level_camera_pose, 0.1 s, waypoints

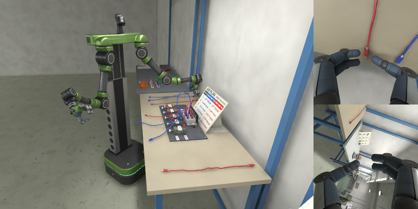R -422 522 997, 87 16 -47, 32 -91 28, 24, tips 0 -21 130, 12 20 130, -12 20 131. L 447 737 1920, 8 100 -1, -28 3 96, 23, tips 0 20 130, 12 -19 131, -12 -19 130. Base. Camera 804, 0 40 91, 100 0 0
R394631499587516453532409528024t500500500i500500500m500500500 L612684730508600499472503596023t500500500i500500500m500500500 B500500500

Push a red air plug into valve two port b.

Rt500500499 L610697730508600499472503596016t500497500i500503499m500503500
